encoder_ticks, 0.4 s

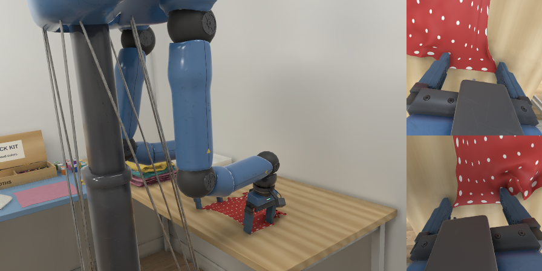R joints -22 -10 99 12 -87 -80, 339 -62 816, -4 21 -98, 98 20 0, 92. L joints 10 -23 109 12 -87 -93, 292 205 816, 3 -21 -98, -99 -14 0, 89. Torso joints 777. Base. Camera -304 -1041 1368, 42 88 -20, 89 -44 -7
1800,1934,3173,2185,1062,1134,92,2165,1791,3285,2189,1060,987,89,777,0,0,2048

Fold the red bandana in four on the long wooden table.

1805,1932,3167,2184,1067,1127,92,2167,1794,3278,2184,1062,984,90,776,0,0,2048
